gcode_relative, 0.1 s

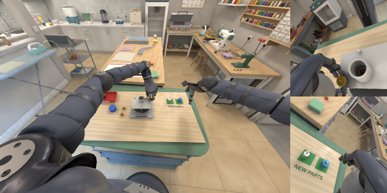R 672 -73 168, 0 0 -100, 97 24 0, 96, tips 15 -12 123, 21 106 124, 4 106 125, -13 107 122, -28 104 102. L 590 188 132, 0 -1 -100, 67 74 -1, 29, tips 14 -25 125, 23 -68 125, 6 -69 125, -10 -41 67, -21 -39 59. Base. Head 22 46. Camera 126 29 647, 65 26 -72, 38 -93 0

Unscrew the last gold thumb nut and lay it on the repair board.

T2 G91 G1 X0.8 Y-0.3 Z-0.7
